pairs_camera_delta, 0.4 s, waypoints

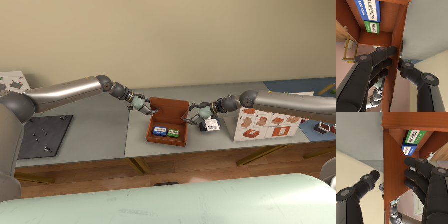R 117 19 709, -73 25 64, -11 88 -46, 44, tips 0 -31 145, 23 30 146, 0 30 146, -23 31 147. L -78 -12 728, 77 42 49, 7 -81 58, 2, tips 0 14 143, 23 0 146, 0 -6 146, -23 -12 143. Base. Head -5 54. Camera 762, 0 -58 -81

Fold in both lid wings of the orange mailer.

R: position x=-4 y=+0 z=+0 rotation rx=-1.1 ry=-0.5 rz=+1.9 grip=-4 thumb thumb_x=+0 thumb_y=+3 thumb_z=+0 index index_x=+0 index_y=-3 index_z=+0 middle middle_x=+0 middle_y=-3 middle_z=+0 ring ring_x=+0 ring_y=+0 ring_z=+0 | L: position x=+0 y=+0 z=+0 rotation rx=+0.2 ry=+0.0 rz=+0.1 grip=-2 thumb thumb_x=+0 thumb_y=-18 thumb_z=-8 index index_x=+0 index_y=+22 index_z=-14 middle middle_x=+0 middle_y=+8 middle_z=-4 ring ring_x=+0 ring_y=+4 ring_z=-2 | base forward=+0 left=+0 turn_left=+0.0
